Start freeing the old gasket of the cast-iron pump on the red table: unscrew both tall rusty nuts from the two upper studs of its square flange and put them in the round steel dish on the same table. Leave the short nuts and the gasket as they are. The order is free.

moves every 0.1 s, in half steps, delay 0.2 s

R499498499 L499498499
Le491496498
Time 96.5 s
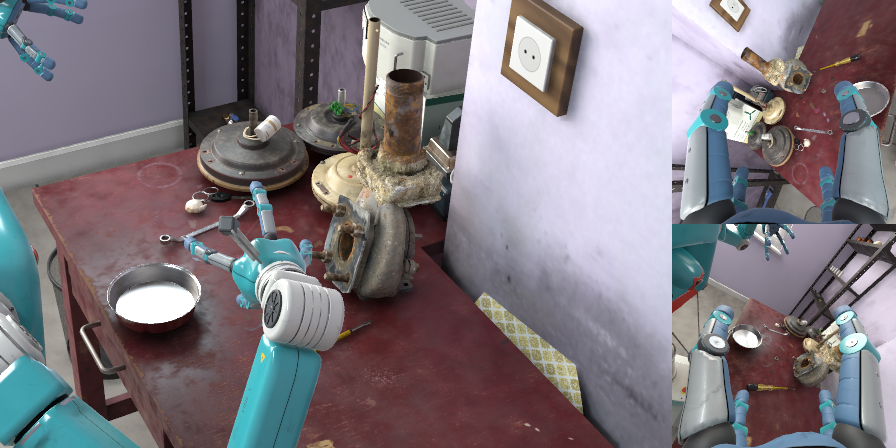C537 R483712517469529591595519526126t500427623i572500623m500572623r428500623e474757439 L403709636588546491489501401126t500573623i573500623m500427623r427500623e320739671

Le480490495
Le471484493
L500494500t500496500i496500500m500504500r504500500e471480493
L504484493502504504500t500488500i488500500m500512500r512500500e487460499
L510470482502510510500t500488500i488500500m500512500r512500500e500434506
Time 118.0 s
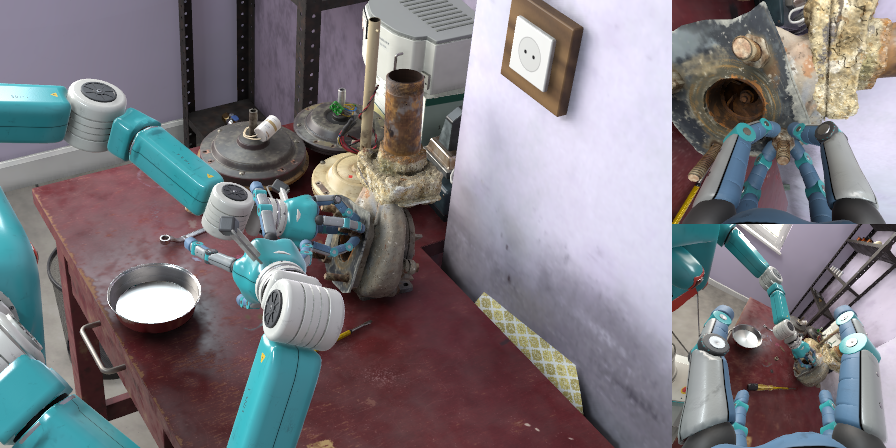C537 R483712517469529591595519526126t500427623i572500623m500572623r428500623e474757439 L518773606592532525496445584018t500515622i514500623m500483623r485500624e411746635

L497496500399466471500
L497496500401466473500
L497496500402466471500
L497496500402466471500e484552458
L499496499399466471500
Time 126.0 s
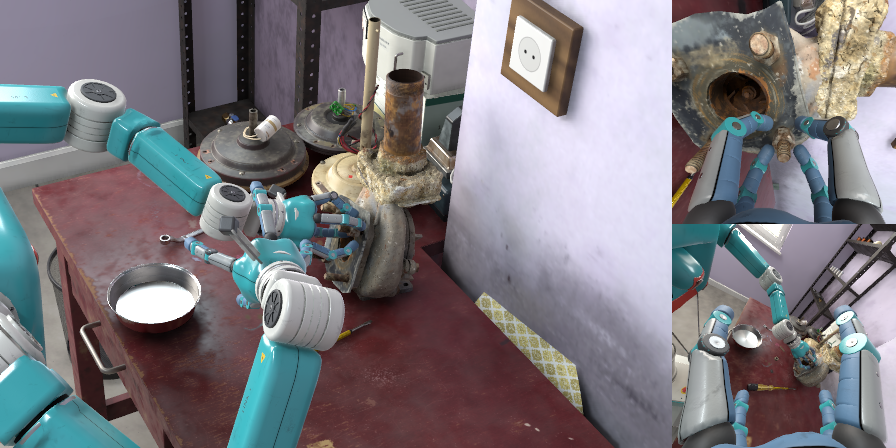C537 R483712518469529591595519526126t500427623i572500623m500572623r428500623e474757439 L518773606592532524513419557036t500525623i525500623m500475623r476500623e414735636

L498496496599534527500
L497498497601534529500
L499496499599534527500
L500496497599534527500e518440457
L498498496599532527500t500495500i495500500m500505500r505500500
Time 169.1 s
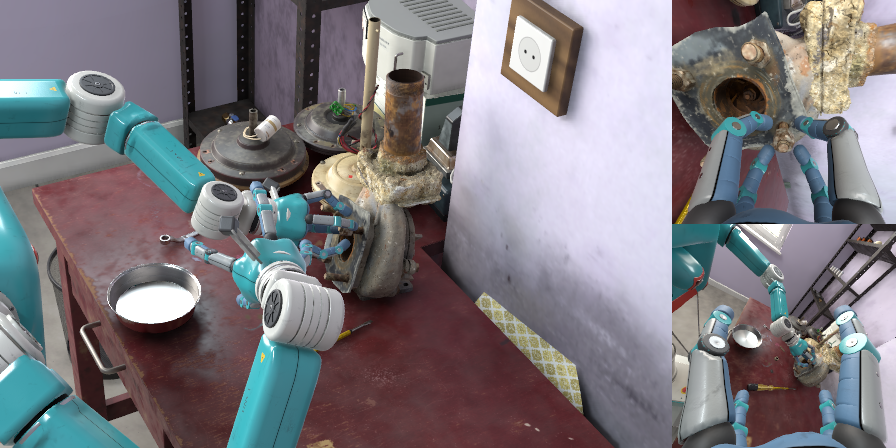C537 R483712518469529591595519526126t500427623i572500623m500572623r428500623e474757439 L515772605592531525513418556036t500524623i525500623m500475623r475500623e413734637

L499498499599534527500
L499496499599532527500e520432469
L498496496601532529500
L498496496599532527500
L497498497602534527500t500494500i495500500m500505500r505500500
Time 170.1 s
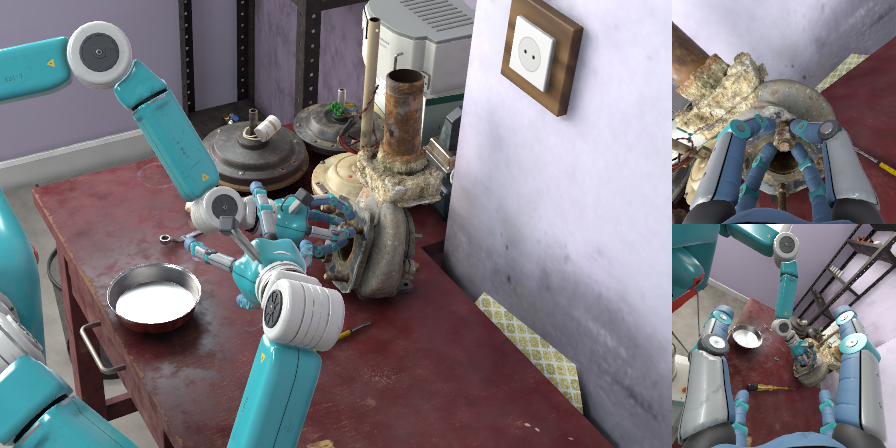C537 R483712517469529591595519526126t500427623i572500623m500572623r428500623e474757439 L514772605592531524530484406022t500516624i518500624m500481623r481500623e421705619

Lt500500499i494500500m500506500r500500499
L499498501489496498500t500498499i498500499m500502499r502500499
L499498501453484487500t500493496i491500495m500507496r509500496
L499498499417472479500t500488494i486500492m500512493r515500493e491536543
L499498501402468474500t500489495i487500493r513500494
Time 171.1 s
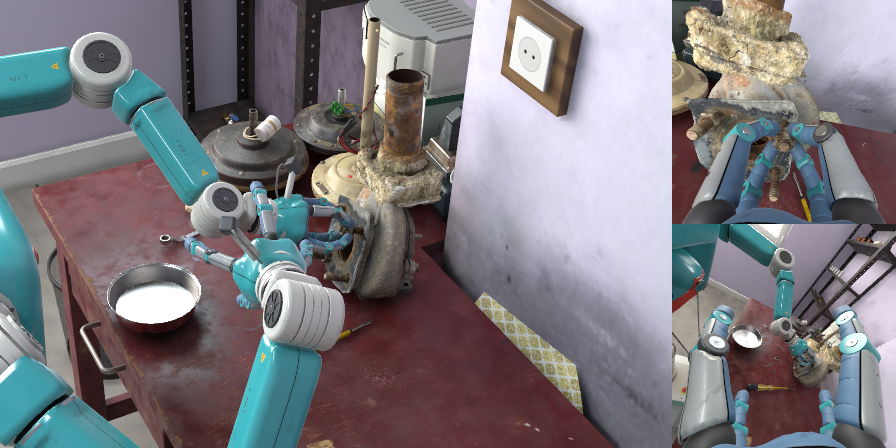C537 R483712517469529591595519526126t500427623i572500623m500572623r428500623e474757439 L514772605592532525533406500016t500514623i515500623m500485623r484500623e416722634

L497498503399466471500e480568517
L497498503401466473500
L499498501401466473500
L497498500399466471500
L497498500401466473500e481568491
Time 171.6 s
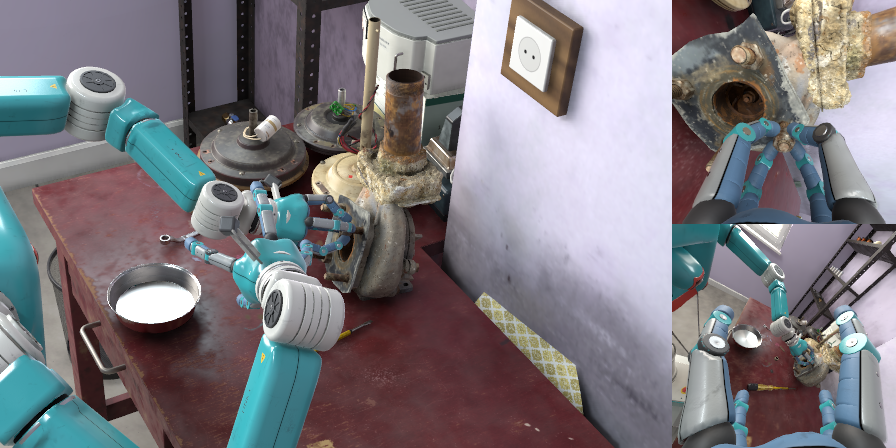C537 R483712517469529591595519526126t500427623i572500623m500572623r428500623e474757439 L514772605592532524501438578016t500514623i515500623m500485623r484500623e411741637

L497498500401466473500
L497498500399466471500
L499496499399466471500
L499496499401466473500
L499496499401466473500e484556456
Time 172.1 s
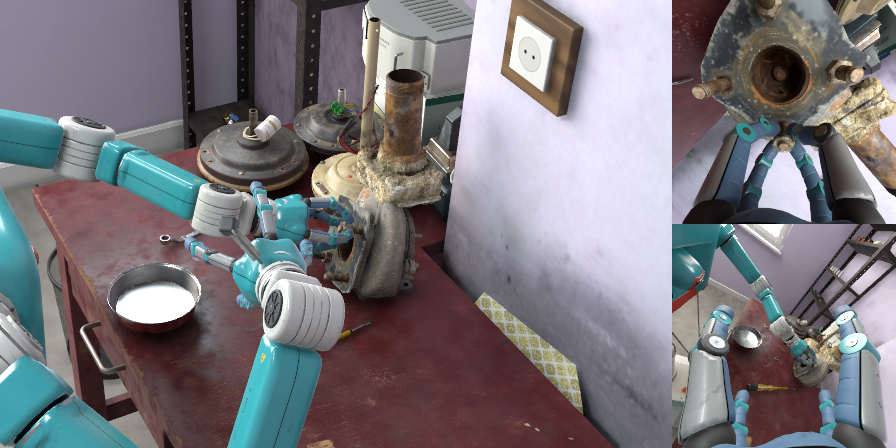C537 R483712518469529591595519526126t500427623i572500623m500572623r428500623e474757439 L514772604592532524466531589016t500513623i515500623m500484623r484500623e406760632

L499496499399466471500
L499496499399466471500
L500496500401466473500
L500496500401466473500t500492496i487500494m500512494r511500495
L499496499399466471500t500497499i496500499m500504499r503500499e488530433
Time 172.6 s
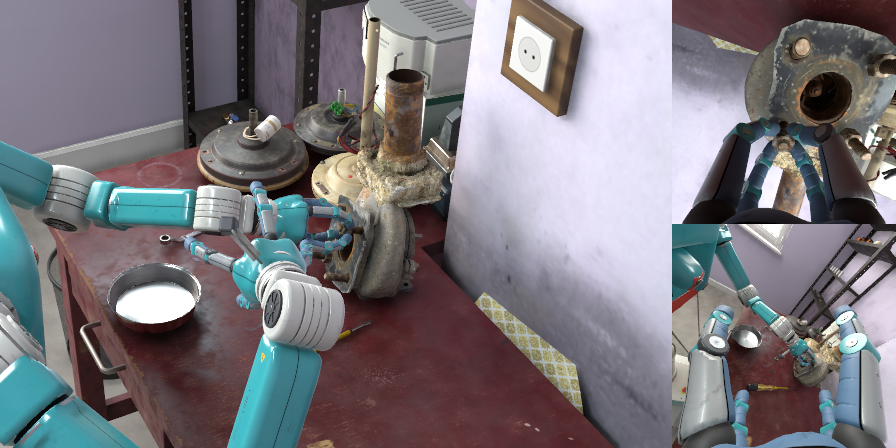C537 R483712517469529591595519526126t500427623i572500623m500572623r428500623e474757439 L515772604592532524465593511016t500513623i515500623m500485623r484500623e401774617

L500496500418472477500t500501500i501500500m500499500r499500500
L499496501494498497500t500502500i502500500m500498500r498500500
L499496501567522518500t500503499i503500499m500497499r497500499
L500496503598532526500t500505499i504500499m500496499r496500499
L500496500599534527500t500509499i508500499m500493500r493500500e514460572
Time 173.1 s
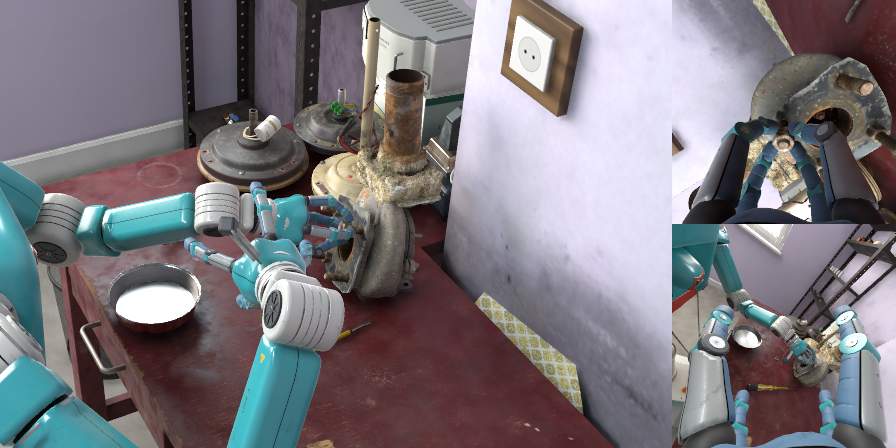C537 R483712517469529591595519526126t500427623i572500623m500572623r428500623e474757439 L514771605592531525473594481021t500517623i519500624m500483623r482500623e400777611

L499496499602534527500t500507500i506500500
L499498499599534527500i504500500
L499498499601534529500i501500500
L499496499599534527500
L497496500599534527500e519434544
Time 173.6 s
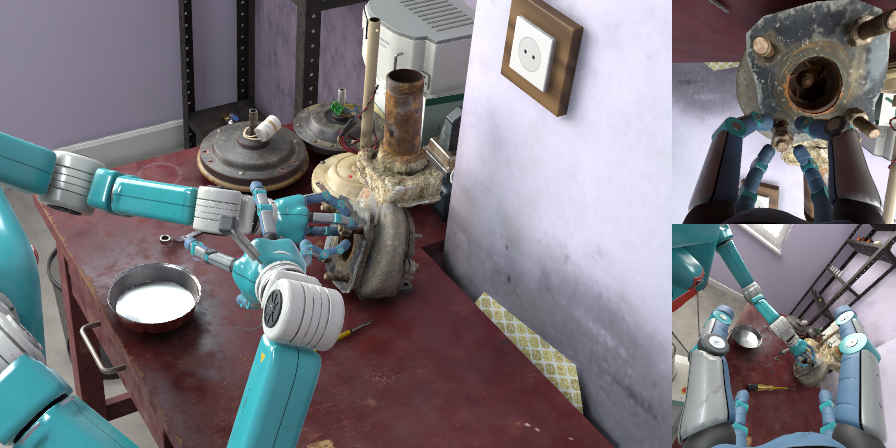C537 R483712518469529591595519526126t500427623i572500623m500572623r428500623e474757439 L514772605592531525462548579036t500525623i525500623m500476623r475500623e404765628

L497496500599534527500
L500496500601534529500
L499496499599532527500
L499496499599532527500
L499496499601534529500e522426506
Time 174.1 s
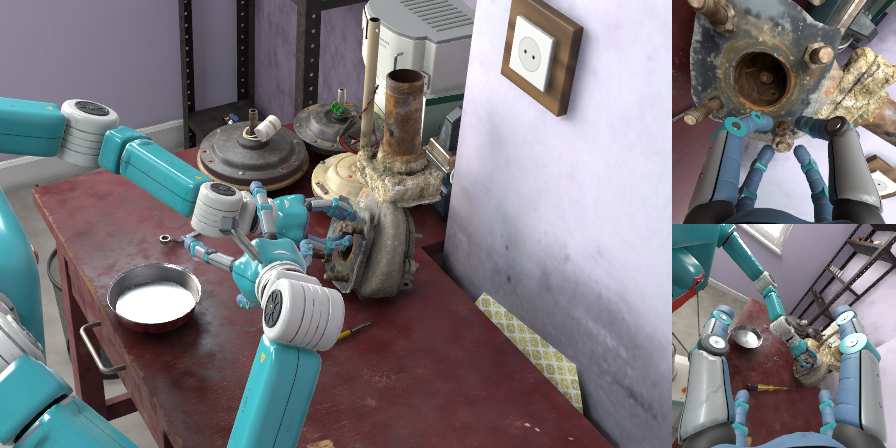C537 R483712518469529591595519526126t500427623i572500623m500572623r428500623e474757439 L514772605592531525492454588036t500525623i525500623m500476623r475500623e409747637

L499496499599534527500
L499496499599534527500
L500498497599532527500
L500498497599532527500e520428475
L497498497601534529500
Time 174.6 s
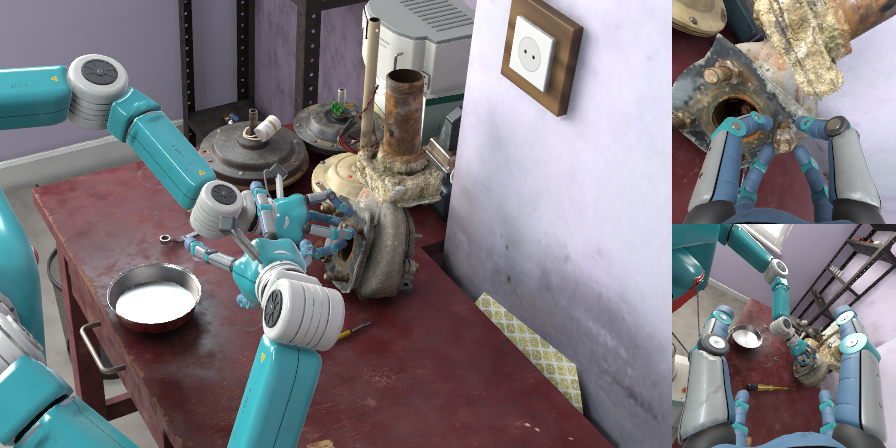C537 R483712518469529591595519526126t500427623i572500623m500572623r428500623e474757439 L514772605592531525530405510036t500525623i525500623m500476623r475500623e415728636

L499496499601534529500
L499498499601532529500
L498498496599532527500t500495500i495500500m500505500r505500500
L498498496599534527500
L499496499591530525500t500495500i495500500r505500500
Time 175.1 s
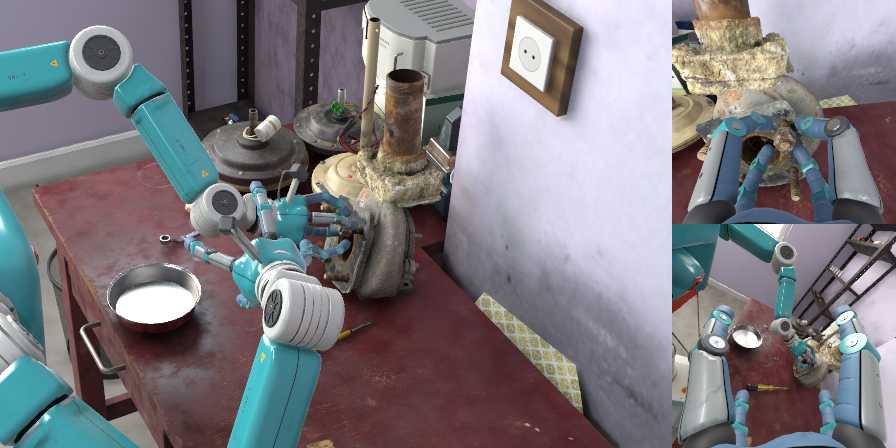C537 R483712518469529591595519526126t500427623i572500623m500572623r428500623e474757439 L514773605592532525539443428034t500524623i524500623m500476623r476500623e419710626

L499496499555518514500t500495500i495500500m500505500r505500500
Lt500495500i495500500m500505500r505500500
L497498500t500495500i495500500m500505500r505500500
Lt500501500i495500500m500500499r505500500
L499498499489496498500t500500499i495500500m500499500r505500500
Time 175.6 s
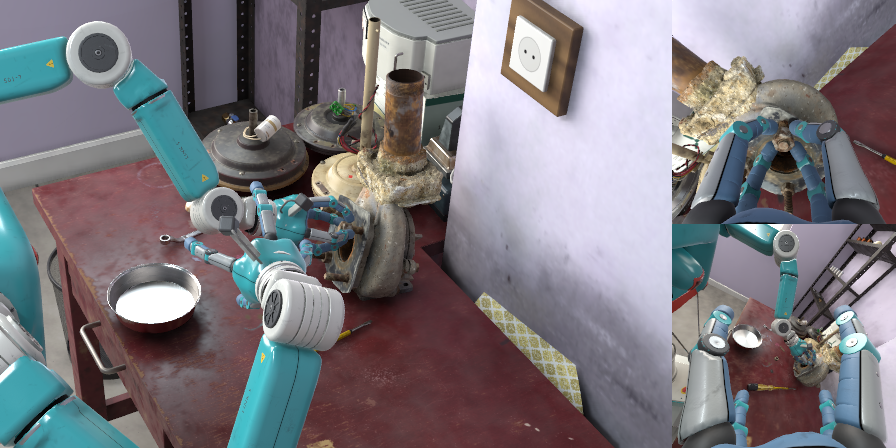C537 R483712518469529591595519526126t500427623i572500623m500572623r428500623e474757439 L514773605592531524531484406022t500517624i517500623m500482624r483500623e421704619

L500498500453484487500t500496498i496500498m500506498r504500498
L499496501418472477500t500491496i490500494m500512495r510500494
L499496501402466474500t500490496i487500493m500514494r512500493
L499496501399466471500t500490496i486500493m500514494r514500493e485554546
L499496501399466471500t500489495i485500492m500515493r515500492
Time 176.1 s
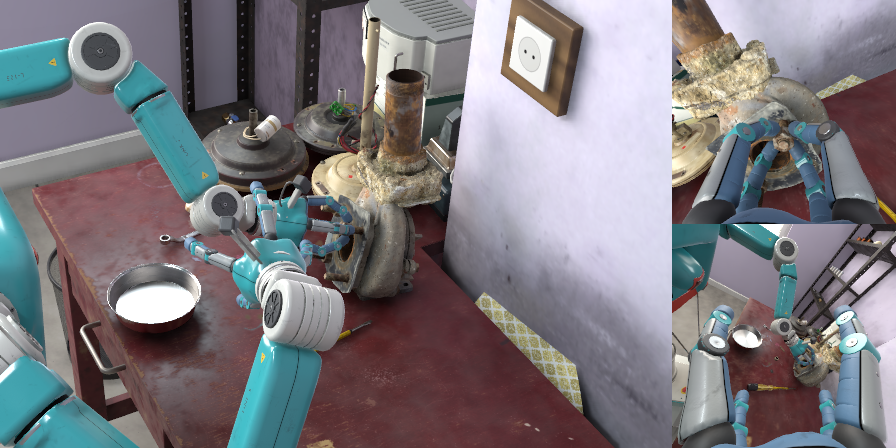C537 R483712518469529591595519526126t500427623i572500623m500572623r428500623e474757439 L514773605591532525540436435018t500516623i515500623m500484623r485500623e419712627

L499496501401468473500i484500492m500516492r517500491
L497496503399466471500
L497496503399466471500t500489495
L499496501399466471500
L499496501401466473500e481566510
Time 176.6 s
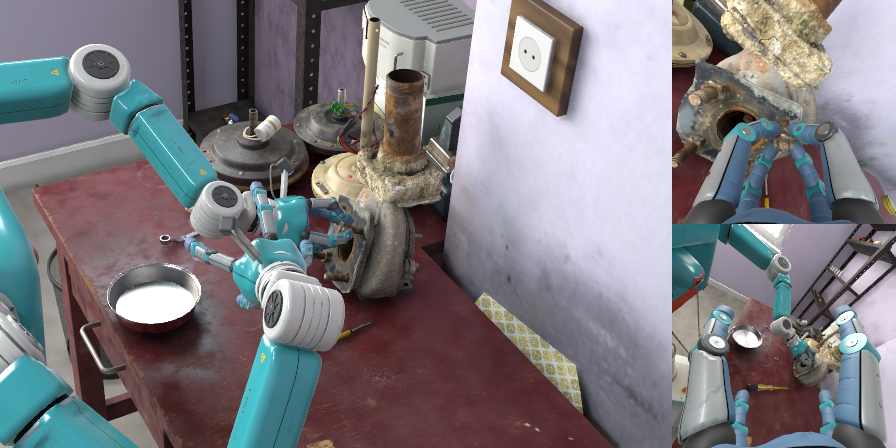C537 R483712517469529591595519526126t500427623i572500623m500572623r428500623e474757439 L514772604592532525521410540018t500515623i514500623m500484623r485500623e414729637

L499496501401466473500
L499496501399466471500
L499496501399466471500
L499496501399466471500e482566484
L499496501402466471500t500489494m500517491r516500491
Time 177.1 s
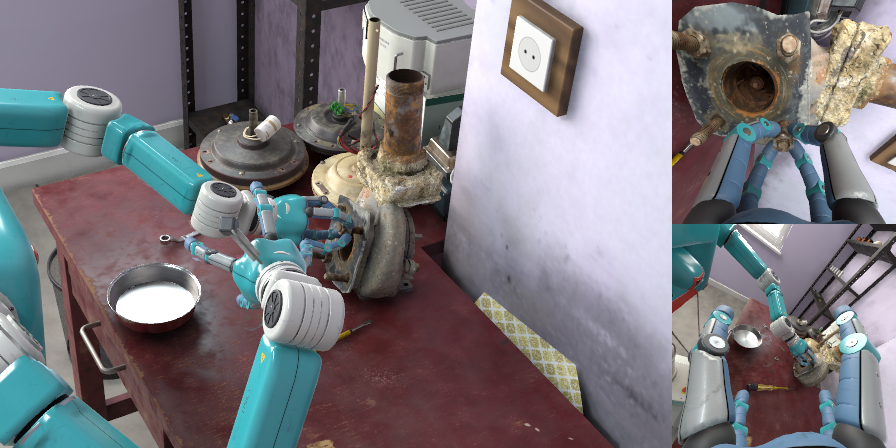C537 R483712517469529591595519526126t500427623i572500623m500572623r428500623e474757439 L514772604592532524480483597017t500515623i515500623m500484623r485500623e409749636

L499496501402466471500
L499496501399466471500
L499496501401466473500
L499496501401466473500
L500496500399464471500e486548444
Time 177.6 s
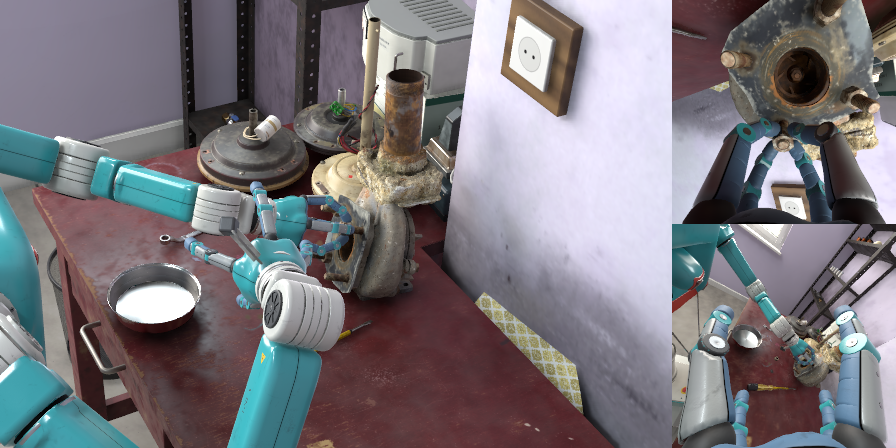C537 R483712517469529591595519526126t500427623i572500623m500572623r428500623e474757439 L514772604592532524460564565017t500515623i515500623m500484623r486500623e404766627

L500496500399464471500
L500496500401466473500t500492496i489500495m500512494r511500495
L500496500399466471500t500498499i497500499m500504499r503500499
L499496499421472477500t500501500i501500500m500499500r499500500
L499496499494498497500t500502500i502500500m500497500r498500500
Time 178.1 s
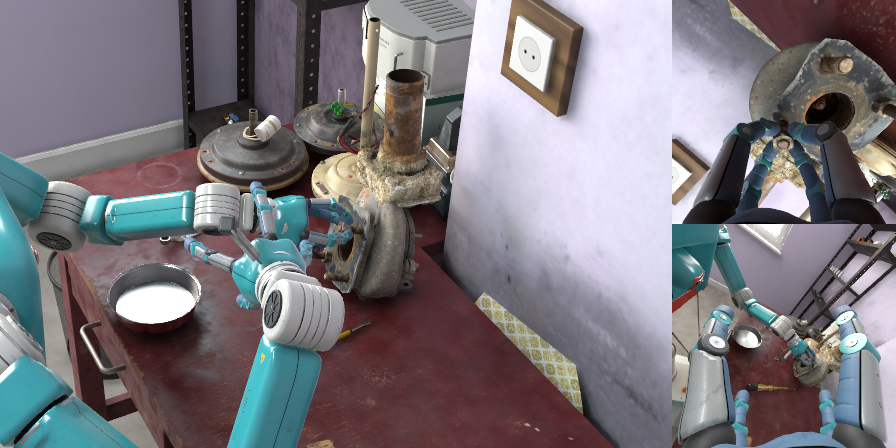C537 R483712517469529591595519526126t500427623i572500623m500572623r428500623e474757439 L514771605592532525479590462019t500516623i517500624m500484623r486500623e400778610

L501494499566522516500t500503500i502500500m500496500r496500500
L501494499596534525500t500504500i504500499m500496500r495500500e512468573
L498496496601536529500t500507500i507500499m500494500r492500500
L497496497599534527500i506500499
L499494499600534526500r495500500
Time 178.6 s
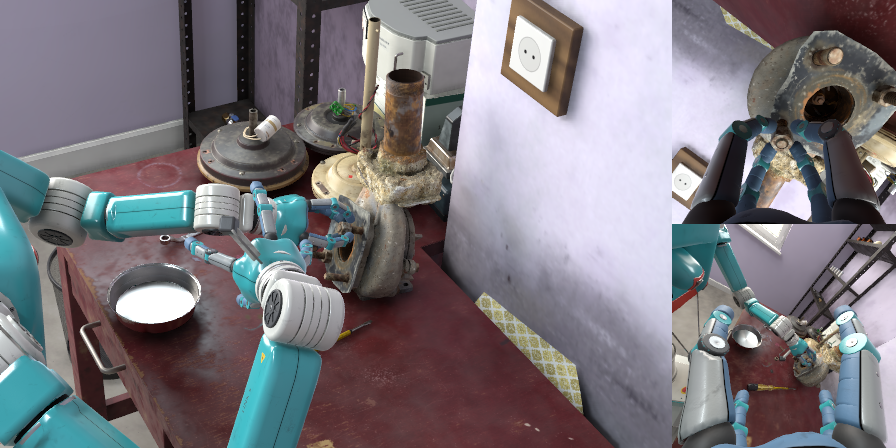C537 R483712518469529591595519526126t500427623i572500623m500572623r428500623e474757439 L514771605592532525461587530031t500522623i523500623m500478623r479500623e401773619

L500496497599534527500i501500500e519440557
L500496497601534529500
L500496500601534529500
L499496499599534527500
L499496499599534527500
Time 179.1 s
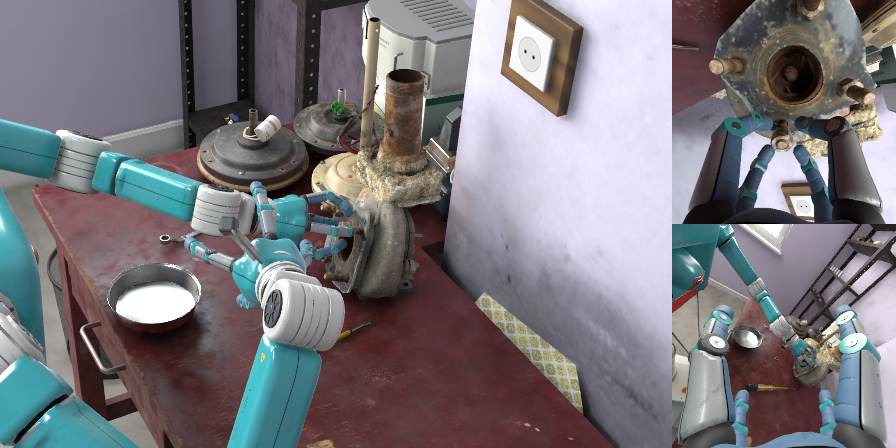C537 R483712518469529591595519526126t500427623i572500623m500572623r428500623e474757439 L514772605592531525468521592036t500525623i525500623m500476623r475500623e406758633

L499496499599534527500
L499496499599534527500e521424513
L499496499601534529500
L499496499601532529500
L497498497599532527500
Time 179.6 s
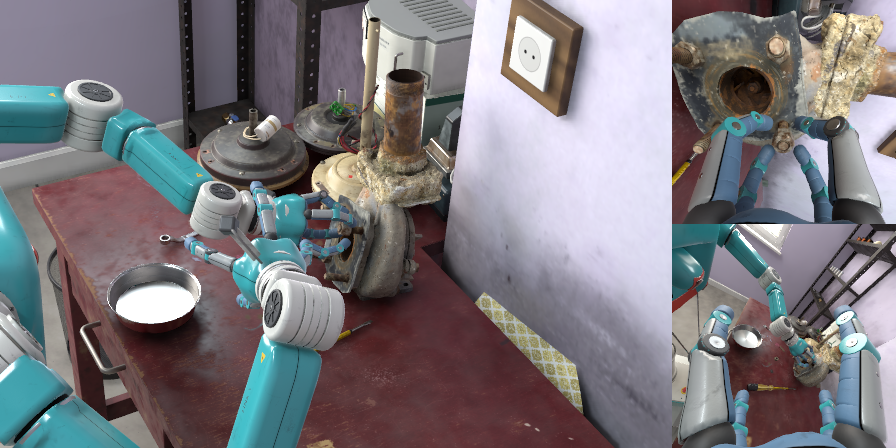C537 R483712518469529591595519526126t500427623i572500623m500572623r428500623e474757439 L514772605592531524505430571036t500525623i525500623m500476623r475500623e412738638

L499496499599534527500
L499498499601534529500
L498498496599532527500e518432471
L498496496601534529500
L500496497601534529500
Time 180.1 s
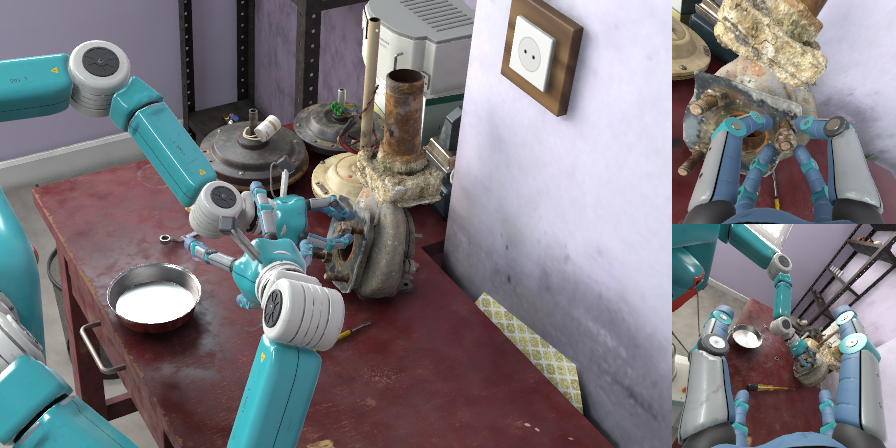C537 R483712518469529591595519526126t500427623i572500623m500572623r428500623e474757439 L514772605592531525538413470036t500525623i525500623m500476623r475500623e417720633

L499498499599532527500t500495500i495500500m500505500r504500500
L497498497599534527500
L497496497591530525500t500495500i495500500m500505500r504500500
L499498499555518514500t500495500i495500500m500505500r505500500
Lt500495500i495500500m500505500
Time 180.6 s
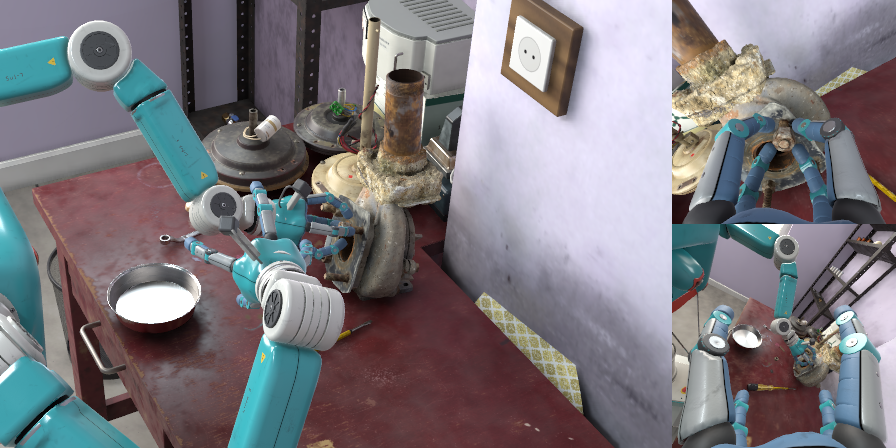C537 R483712517469529591595519526126t500427623i572500623m500572623r428500623e474757439 L514772605592531525532481407026t500519623i520500623m500480623r479500623e420705621

Lt500495500i495500500m500505500r505500500
Lt500495500i499500500m500505500r505500500
L499496499489496498500t500501500m500501500r505500500
L499496499453484487500t500496498i493500497m500506497r505500498e496516523
L500496500418472477500t500492495i486500493m500512493r510500494
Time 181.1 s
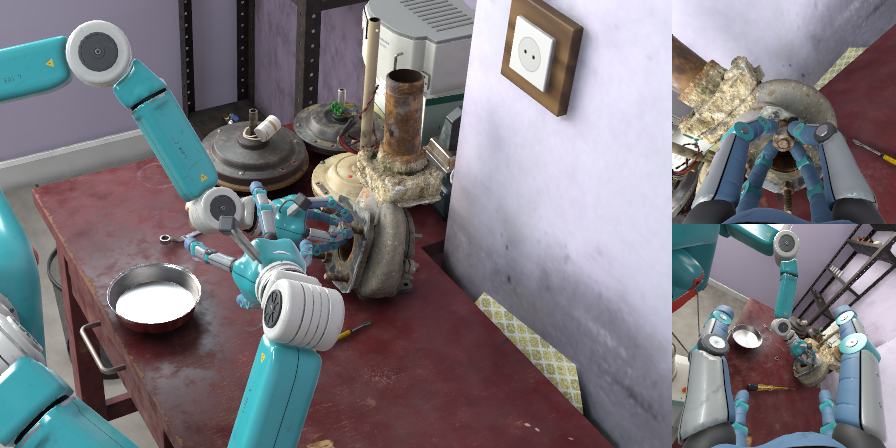C537 R483712517469529591595519526126t500427623i572500623m500572623r428500623e474757439 L514772605592532524532480407019t500515624i518500624m500484624r483500624e420704620

L500496500402466474500t500491496m500514493r510500494
L497496500398466473500t500492496i489500495
L497494500399466471500t500492496i488500495r510500495
L497494500401466473500
L499494501402468471500t500491496i488500494m500514493r511500494
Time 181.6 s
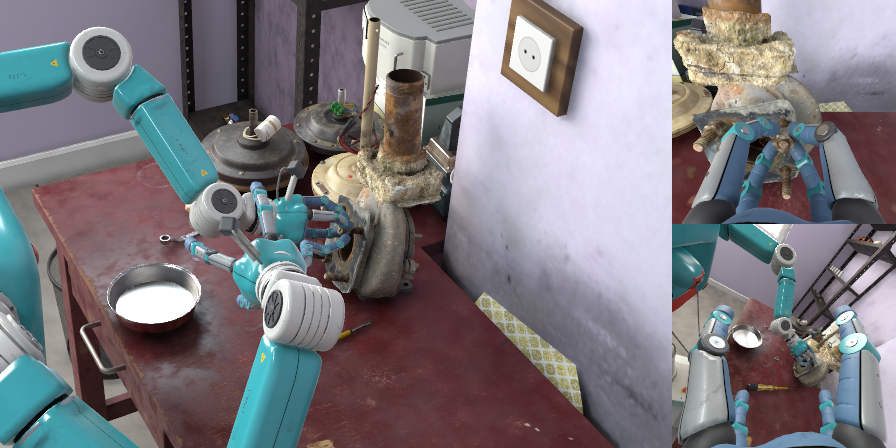C537 R483712518469529591595519526126t500427623i572500623m500572623r428500623e474757439 L514772604591532525537409480017t500515623i516500623m500485623r484500623e417718632

L499494501401466470500
L499494501399466471500i487500494m500515492r512500494
L499494501399466471500t500490495i486500493m500517491r514500493e482564511
L499494501401466473500t500489494i485500492m500518490
L499494501401466473500
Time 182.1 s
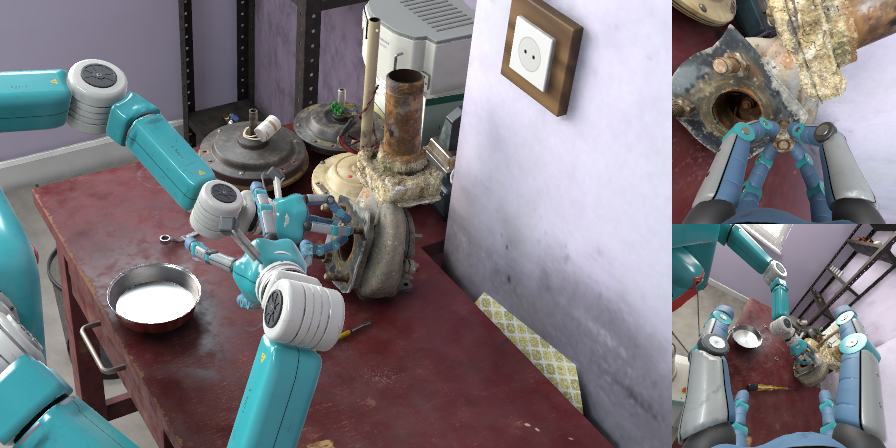C537 R483712517469529591595519526126t500427623i572500623m500572623r428500623e474757439 L514772604591532525509425565016t500514623i515500623m500484623r485500622e412737638

L499494501402466471500
L497494503401466470500
L497494503401466470500
L499494501399466471500e481562470
L497494503401466473500
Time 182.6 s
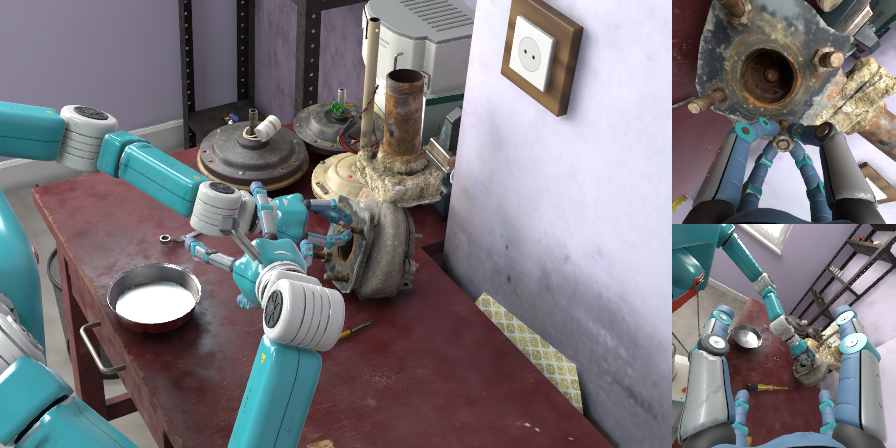C537 R483712517469529591595519526126t500427623i572500623m500572623r428500623e474757439 L514772604592532524471512595016t500514623i516500623m500484623r485500622e406756634

L497494503401464473500
L499496501402464471500
L499496501401466470500
L499496501399466471500e486544441
L499496501401464473500t500493497i488499495m500513494r509499496
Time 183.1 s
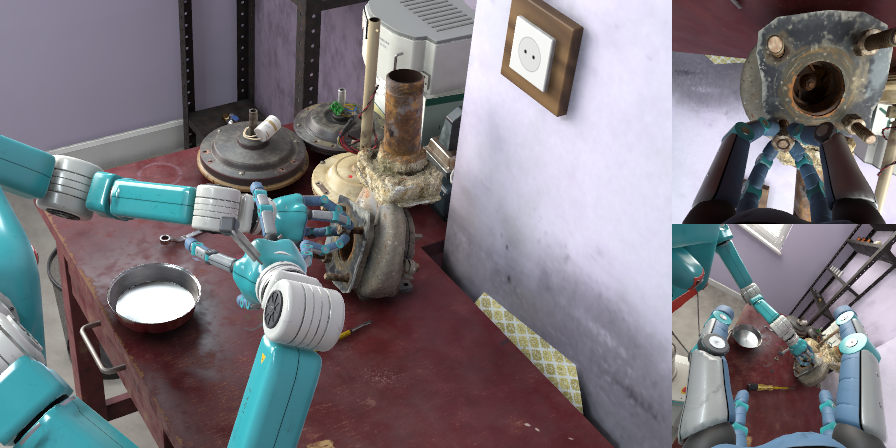C537 R483712517469529591595519526126t500427623i572500623m500572623r428500623e474757439 L514771604592532524462587530016t500514623i516500623m500485623r486500622e402772621

L499496501401464473500t500498499i496500499m500504499r503500499
L497496500419472476500t500501500i501500500m500499500r499500500
L499496499494498497500t500502500i502500500m500498500r498500500
L500496497567522518500t500502499i502500499m500497499r496500500
L500496497596534525500t500504499i503500499m500496499r495500500e512468573
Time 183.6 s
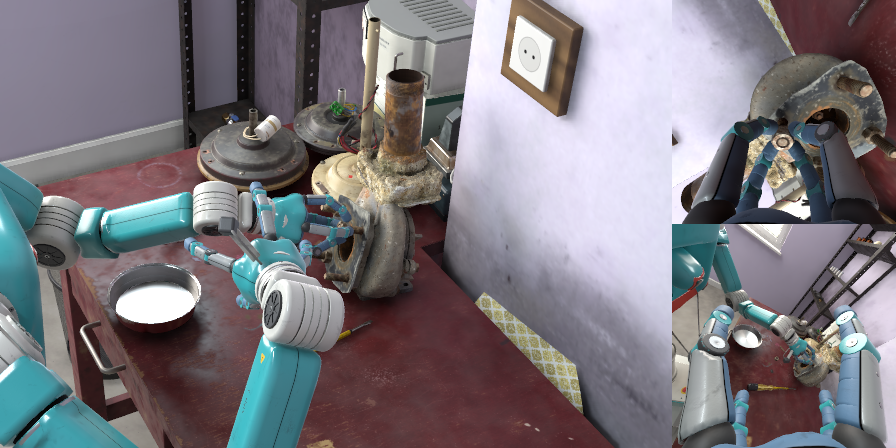C537 R483712517469529591595519526126t500427623i572500623m500572623r428500623e474757439 L514771605591532525476593471021t500517623i519500624m500483623r484500622e399779608

L498496496599536527500t500508500i506500499m500493500r493500500
L498494496599534527500r494500501
L500496497599534527500i503500500
L500496497601536529500m500498500
L499496499601534529500r498500500e520436553
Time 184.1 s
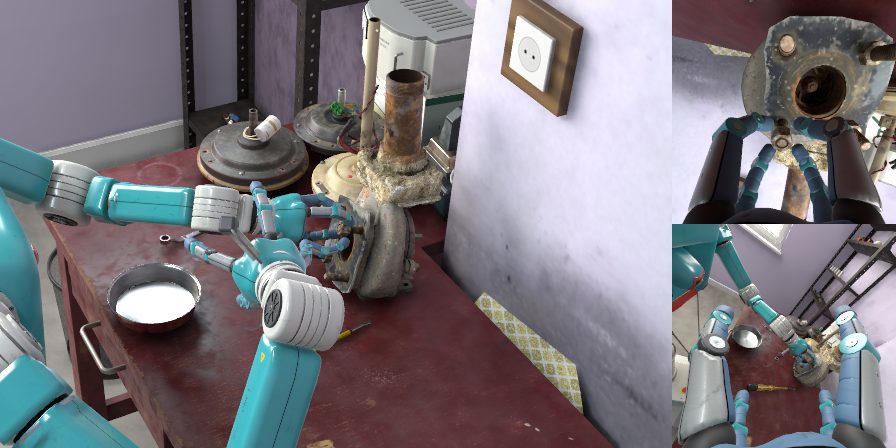C537 R483712517469529591595519526126t500427623i572500623m500572623r428500623e474757439 L514771604592531525460572557035t500524623i525500623m500476623r477500623e403768626

L499496499599534527500
L499496499599534527500
L499496499599534527500
L499496499601534529500
L499496499601534529500e521424513
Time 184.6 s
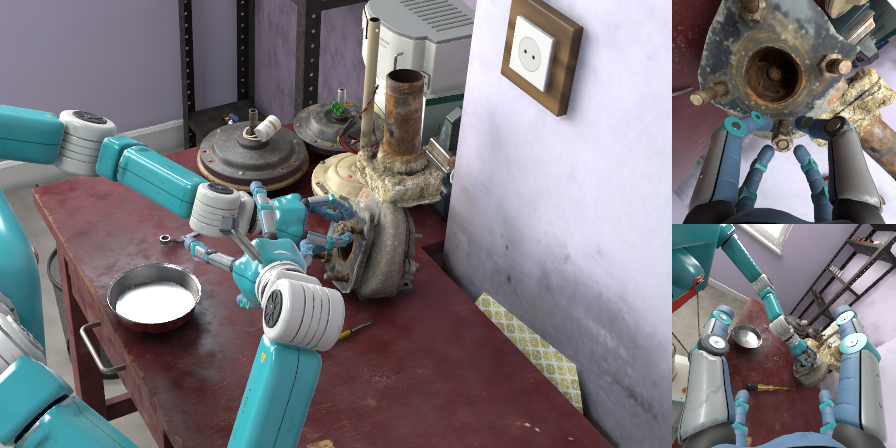C537 R483712518469529591595519526126t500427623i572500623m500572623r428500623e474757439 L514772605592531525484472595036t500525623i525500623m500475623r475500623e408751636

L499496499601534529500
L499496499599534527500
L500496497599534527500
L499496499599534527500
L499496499601534529500e520430478
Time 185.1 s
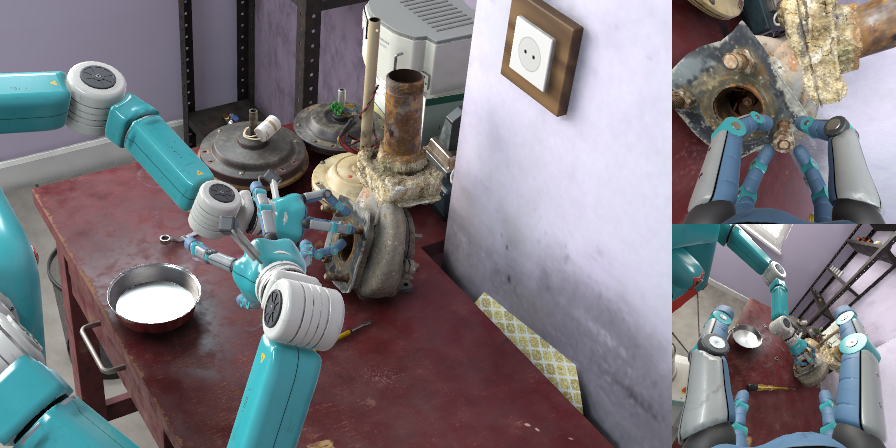C537 R483712518469529591595519526126t500427623i572500623m500572623r428500623e474757439 L513772605592531525520410539036t500525623i525500623m500475623r475500623e413731637

L497498497601534529500
L498498496599532527500
L498498496599534527500e519434452
L499496499601534529500t500495500i496500500m500505500r505500500
L499496499600534526500
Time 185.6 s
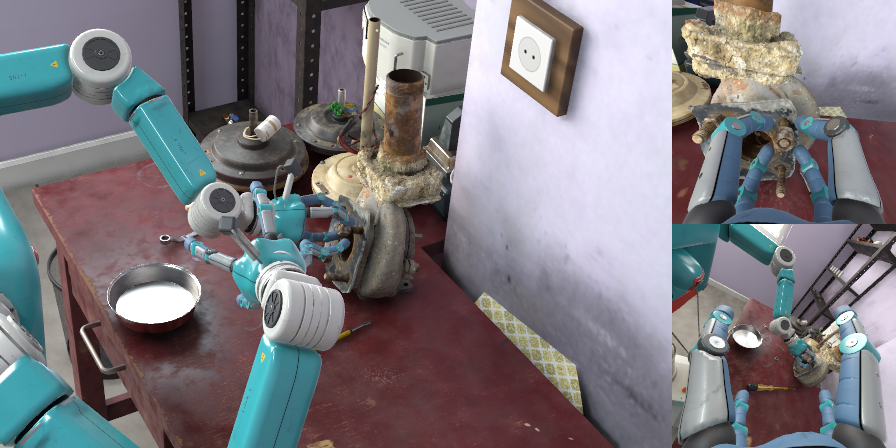C537 R483711518469529591595519526126t500427623i572500623m500572623r428500623e474757439 L513772605592532524540435435036t500525623i525500623m500476623r475500623e418712629

L499500499591530525500t500495500i496500500m500505500
L499496499553516516500t500495500i496500500m500505500r505500500
L499496499517504505500t500495500i496500500m500505500r505500500
Lt500495500i495500500m500505500r505500500
Lt500499500i495500500m500506500r505500500
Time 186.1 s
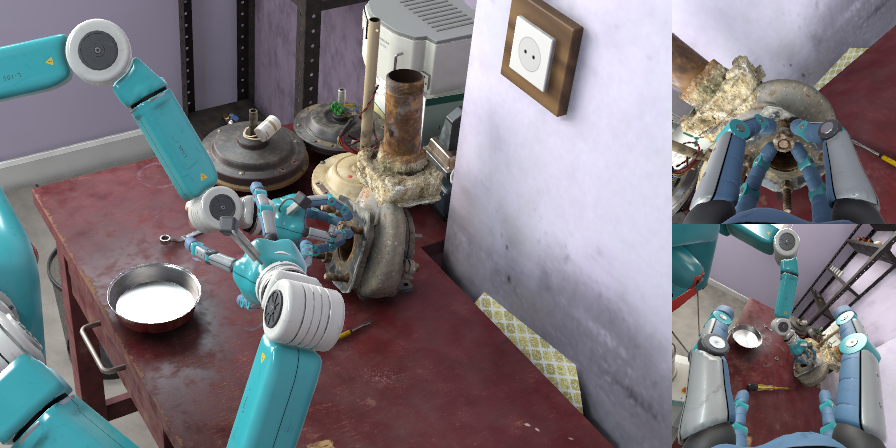C537 R483712517469529591595519526126t500427623i572500623m500572623r428500623e474757439 L513772605591532525531484406022t500517623i519500623m500482623r482500623e421703618

Li495500500m500500499r503500500
Lt500500499i495500500m500500499r500500499
L499496499474492493500t500495498i496500498m500507497r506500497
L499498499433480482500t500490496i490500494m500514494r512500494
L499498501407470475500i488500493m500515494r514500494
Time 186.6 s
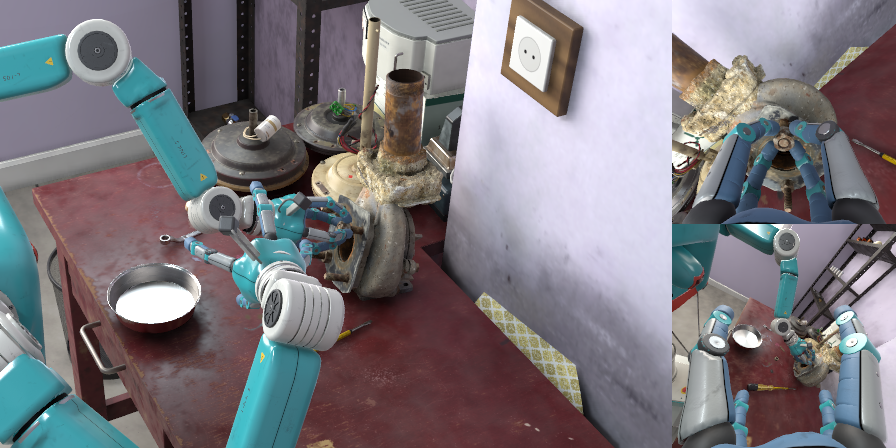C537 R483712517469529591595519526126t500427623i572500623m500572623r428500623e474757439 L513772605591532525533475409020t500516623i515500624m500483623r484500623e420704620

L497496500399466471500
L497496500399466471500t500491495i487500493m500515493r514500493
L499496501399466471500t500490495i486500493m500516492r515500492
L499496501399466471500t500489495i485500492m500517491r516500492
L499496501401466473500t500489494i484500491m500518490r517500491
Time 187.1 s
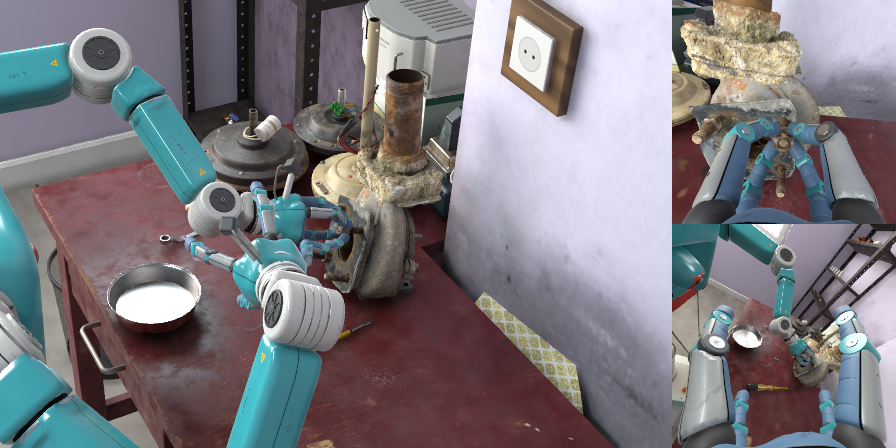C537 R483712518469529591595519526126t500427623i572500623m500572623r428500623e474757439 L513772604592532524537409480017t500515623i515500623m500485623r485500623e416720633

L499496501401466473500
L499496501401468473500e481566515
L499496501399466471500i485500492
L499496501399466471500
L499496501401466473500
